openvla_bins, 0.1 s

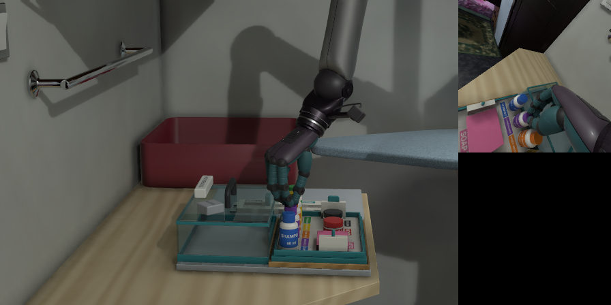R 118 89 1466, 1 97 23, -84 13 -52, 2, tips 15 37 124, 23 54 124, 6 54 125, -10 40 66, -21 39 60. Base. Camera 541, -2 -97 -23

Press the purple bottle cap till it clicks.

130 124 142 128 128 128 0 128 130 127 128 127 128 128 128 128 128 128 127 128 128 127 128 128 128
